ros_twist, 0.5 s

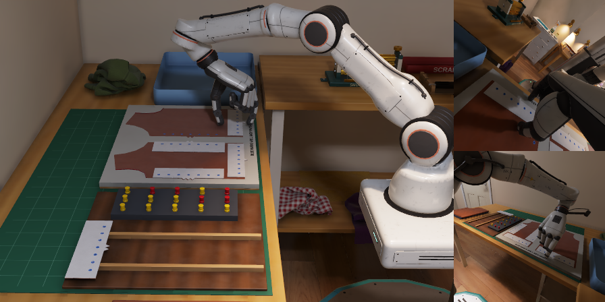R 513 -369 41, -1 8 -100, -100 0 1, 42, tips 21 23 177, 21 110 178, 9 63 97, -14 59 85, -31 58 77. Base. Camera 547 1293 785, -1 -89 -46, -100 0 1

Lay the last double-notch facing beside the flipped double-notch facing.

twist: {linear: {x: 0.001, y: 0.000, z: 0.023}, angular: {x: 0.00, y: 0.00, z: 0.00}}
gripper: {position: 0.043}
thumb: {thumb_x: 0.000, thumb_y: 0.000, thumb_z: 0.000}
index: {index_x: 0.000, index_y: 0.000, index_z: 0.000}
middle: {middle_x: 0.001, middle_y: -0.002, middle_z: 0.010}
ring: {ring_x: 0.000, ring_y: -0.002, ring_z: 0.010}
little: {little_x: 0.002, little_y: -0.002, little_z: 0.007}
cmd_vel: {linear: {x: 0.000, y: 0.000}, angular: {z: 0.000}}
